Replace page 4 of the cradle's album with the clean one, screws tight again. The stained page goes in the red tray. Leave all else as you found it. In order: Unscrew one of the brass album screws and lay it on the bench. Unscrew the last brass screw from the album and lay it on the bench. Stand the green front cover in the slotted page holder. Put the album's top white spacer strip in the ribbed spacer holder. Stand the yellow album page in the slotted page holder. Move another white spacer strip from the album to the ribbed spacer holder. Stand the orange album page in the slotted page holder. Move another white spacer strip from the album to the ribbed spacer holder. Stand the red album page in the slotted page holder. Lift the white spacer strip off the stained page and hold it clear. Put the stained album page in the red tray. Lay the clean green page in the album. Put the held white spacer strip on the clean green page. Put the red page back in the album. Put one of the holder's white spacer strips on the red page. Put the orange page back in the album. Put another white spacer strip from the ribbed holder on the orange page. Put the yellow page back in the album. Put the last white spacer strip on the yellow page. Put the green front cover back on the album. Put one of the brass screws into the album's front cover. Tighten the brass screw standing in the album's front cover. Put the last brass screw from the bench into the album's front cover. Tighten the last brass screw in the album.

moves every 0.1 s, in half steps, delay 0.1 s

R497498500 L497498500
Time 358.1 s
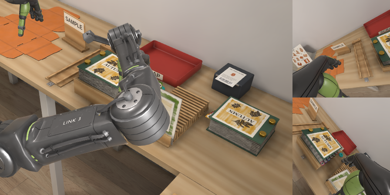C538 R498659475500600499528501596096t515488623i521606624m504606625r487607622l472604602e505607376 L414646527500600500472500404096t515512623i521394624m504394625r487393622l472396602e334622494

R499494498 L499494498
R497484497e500488500 L497486497e500488500
R496478498e500480500 L497478497e500480500
R497482500e501484502 L496482498e500484500
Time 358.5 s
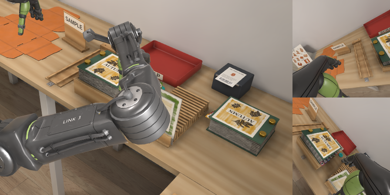C538 R498656475499600500528501596096t515488623i521606624m504606625r487607622l472604602e505605376 L414643527500600500472500404096t515512623i521394624m504394625r487393622l472396602e334619494

hold
R499498498 L497500500
hold
hold
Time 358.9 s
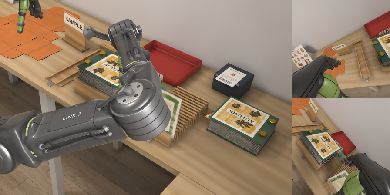C538 R498656475499600499528501596096t515488623i521606624m504606625r487607622l472604602e506604376 L414643527500600500472500404096t515512623i521394624m504394625r487393622l472396602e334619494

hold
B503499497
B512497488
B525494476
B537491465
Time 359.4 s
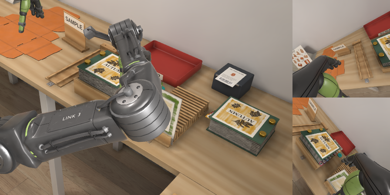C538 R501655474500600500530500595096t515488623i521606624m504606625r487607622l472604602e507604377 L418642528500600500469500405096t515512623i521394624m504394625r487393622l472396602e340619500

B545489457
B551487451
B555485447
B555485447
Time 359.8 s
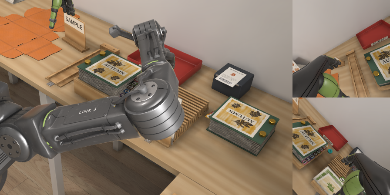C538 R525656476500600500545501589096t515488623i521606624m504606625r487607622l472604602e516604377 L452643541500600500455500411096t515512623i521394624m504394625r487393622l472396602e368619523

B551486450
R495496496 B546488455
B538491463
B527494474
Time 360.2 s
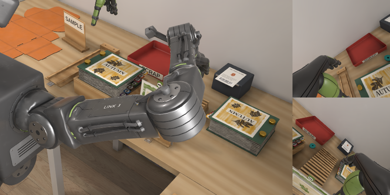C538 R547656473499600500556501583096t515488623i521606624m504606625r487607622l472604602e524605376 L483643548499600500443499418096t515512623i521394624m504394625r487393622l472396602e396619542

B515496486
hold
hold
hold
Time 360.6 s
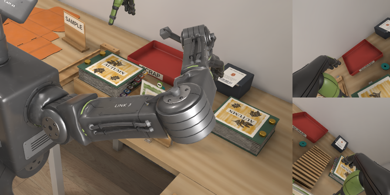C538 R550656472499600500558501581096t515488623i521606624m504606625r487607622l472604602e525605376 L489643548500600500442500419096t515512623i521394624m504394625r487393622l472396602e402619544

hold
hold
hold
hold
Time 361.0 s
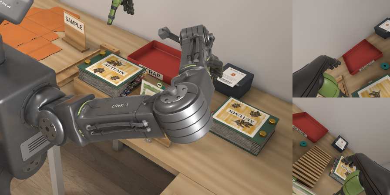C538 R550656472499600500558501581096t515488623i521606624m504606625r487607622l472604602e525604377 L489643549500600500442500419096t515512623i521394624m504394625r487393622l472396602e402619544

hold
hold
hold
hold
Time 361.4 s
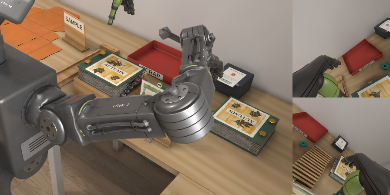C538 R550656472499600500558501581096t515488623i521606624m504606625r487607622l472604602e525604376 L488643548500600500441500419096t515512623i521394624m504394625r487393622l472396602e402619544

R499496497
R502494492500502500500
R507492488503504499500
R510490483503506499500
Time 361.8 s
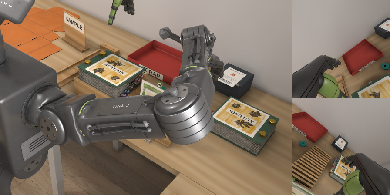C538 R551656471499600500559501581096t515488623i521606624m504606625r487607622l472604602e525605375 L488643549500600500442500419096t515512623i521394624m504394625r487393622l472396602e402619544

R512490479502508501500e494506482
R515488474502508501500e492506481
R518488471504510500500e494514475
R520488467504512500500e495522474
